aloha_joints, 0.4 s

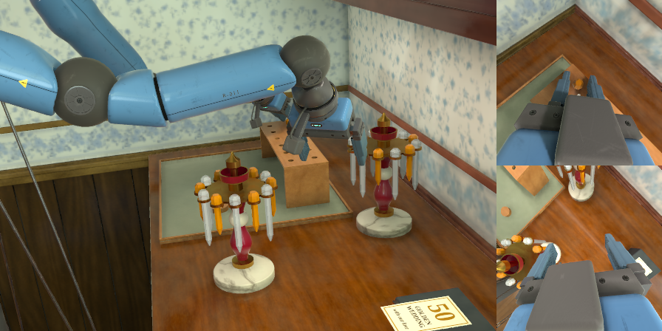R joints -30 56 42 28 -80 -58, 641 227 276, 2 54 -84, 100 -4 0, 94. L joints 68 29 61 1 -42 0, 340 858 140, 28 68 -67, 93 -38 1, 36. Torso joints 781. Base. Camera 897 -709 637, -38 85 -36, 92 38 -8
[1.189, 0.510, 1.063, 0.010, -0.738, -0.006, 0.38, -0.525, 0.983, 0.733, 0.483, -1.405, -1.013, 1.00, 0.781, 0.000, 0.000, 0.000]

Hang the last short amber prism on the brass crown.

[1.189, 0.522, 1.034, 0.011, -0.722, -0.006, 0.38, -0.525, 0.984, 0.731, 0.483, -1.404, -1.013, 1.00, 0.781, 0.000, 0.000, 0.000]
